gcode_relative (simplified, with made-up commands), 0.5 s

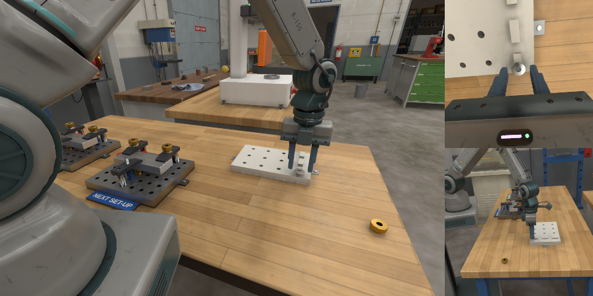R 435 -369 51, 0 0 -100, -26 -97 0, 37. Base. Camera -71 -238 342, 89 13 -44, 13 -99 -3

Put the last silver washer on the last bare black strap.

G91 G1 X0.0 Y-0.6 Z-7.4 A0.1 B0.1 C0.0 S0.3
